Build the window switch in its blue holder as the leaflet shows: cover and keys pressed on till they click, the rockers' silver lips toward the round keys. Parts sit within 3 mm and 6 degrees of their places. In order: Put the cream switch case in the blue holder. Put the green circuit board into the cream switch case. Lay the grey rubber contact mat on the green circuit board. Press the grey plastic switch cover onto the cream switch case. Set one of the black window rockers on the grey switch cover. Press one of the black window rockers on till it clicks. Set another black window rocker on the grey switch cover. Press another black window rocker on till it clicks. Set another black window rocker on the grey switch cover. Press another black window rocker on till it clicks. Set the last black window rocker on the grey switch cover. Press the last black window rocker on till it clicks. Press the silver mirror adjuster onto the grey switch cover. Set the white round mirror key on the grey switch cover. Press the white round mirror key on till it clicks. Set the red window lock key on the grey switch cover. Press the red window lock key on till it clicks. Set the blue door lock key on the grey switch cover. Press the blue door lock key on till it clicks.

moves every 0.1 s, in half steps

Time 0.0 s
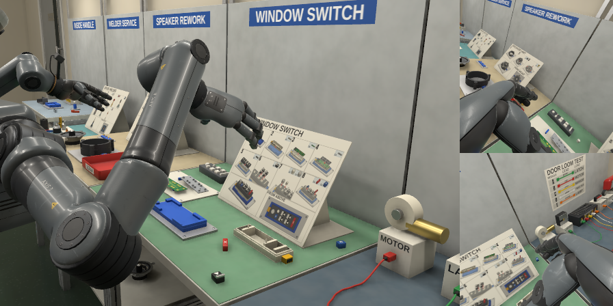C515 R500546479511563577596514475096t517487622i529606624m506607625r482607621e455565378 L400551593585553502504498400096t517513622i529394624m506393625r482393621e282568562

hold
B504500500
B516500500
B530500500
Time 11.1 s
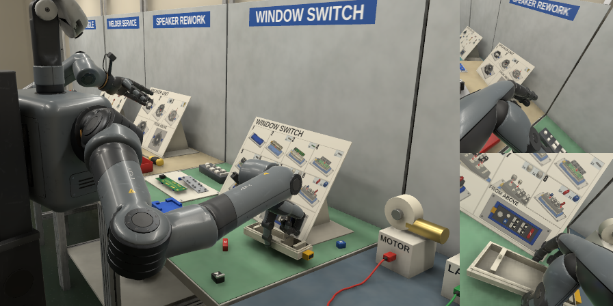C515 R531620495492599511585501553033t516511623i526577625m506544566r487540558e463577404 L429552628585553502504498400096t517513622i529394623m506393625r482393621e311568596

Re500494503 L500502500e498496496
Re496486502 Le494492491
Rm500501499r500501499e496478502 L500500500e494488488
Re496478502 Le494486488
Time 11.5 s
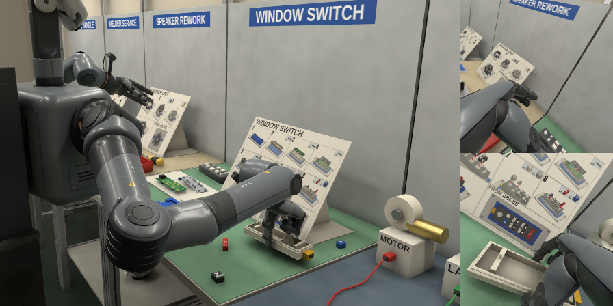C515 R531620495492599511585501553033t516511623i526577625m506544564r487542557e463574404 L429551628585553502504498400096t517513622i529394623m506393625r482393621e310566594

R498500499e497482500 Le494488491
R501498498e497488500 L500500500e496492495
L500498500
R500500500
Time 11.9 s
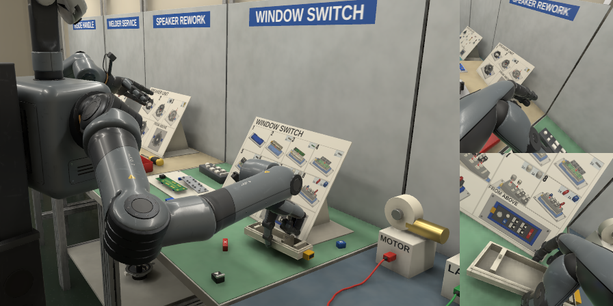C515 R532620495492599511585501553033t516511623i526577625m506545564r487542557e462571405 L429552628585553502504498400096t517513622i529394623m506393625r482393621e309564593

hold
hold
R495484504500518500500
R487468508500534500500
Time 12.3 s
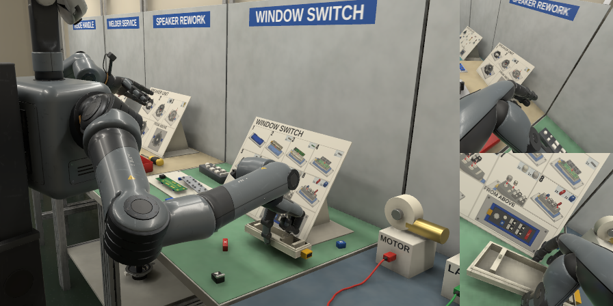C515 R531618495493599512589501545033t516511623i526577625m506545564r487542557e462571405 L429551627585553502504498400096t517513622i529394623m506393625r482393621e309564593

R477464516500544500500
R471466521500550500500e517520517
R466470525500554500500e529526525
R462476527499554502500e546520532
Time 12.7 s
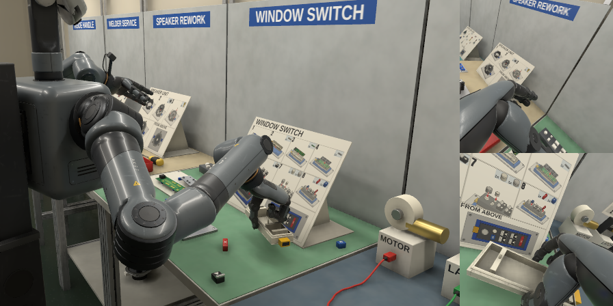C515 R524611500498599514600501509033t516511623i526577625m506545564r487542557e465575408 L429551628585553502504498400096t517513622i529394623m506393625r482393621e309564593

R459482530499554502500e570498537
R458486532500554500500e591478544
R458490532500554500500t504520498i498481496r500501500e601474558
R458494529499552502500e595482574
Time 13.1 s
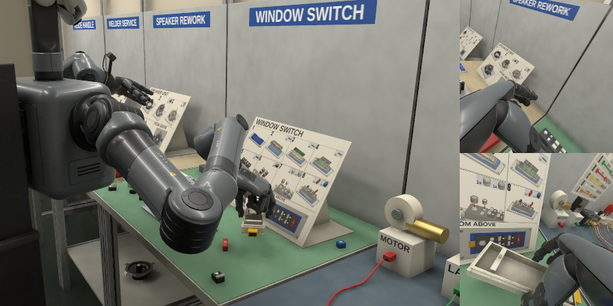C515 R517608506503599515596501473033t516511623i526577625m506545564r487542557e483573417 L429552627585553502504498400096t517513622i529394623m506393625r482393621e309564593

R460494528499546502500e585480577
R466496527499538502500e591436576
R469498523499534502500e591396579
R474498516499534502500e574398576
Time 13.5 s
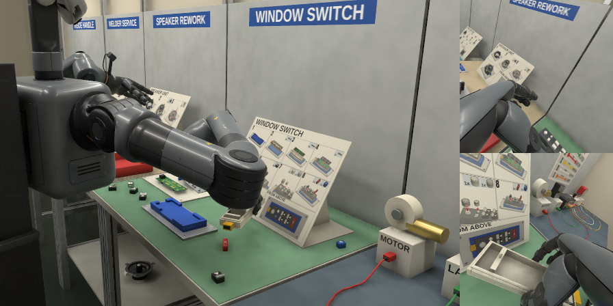C515 R508607512508599513582500442033t517511624i526577625m506545564r486543557e502560433 L429552628585553502504498400096t517513622i529394623m506393625r482393621e309564593

R475498514498534503500e556414576
R477500516499532504500e542428573
R476500517500534503500e533438575
R471500521500538503500e527452583
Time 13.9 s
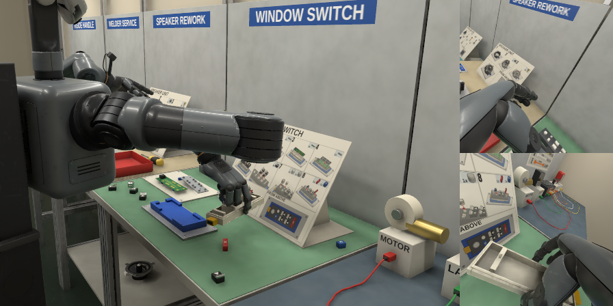C515 R503608516511599510564501423033t517511623i526577625m506545564r486543557e512545450 L429551627585553502504498400096t517513622i529394623m506393625r482393621e309564593

R467498523500542503500e521468581
R463498528499546502500e514480581 Le500498500
R459500530499550502500e511492581
R457500531500552503500e506500575
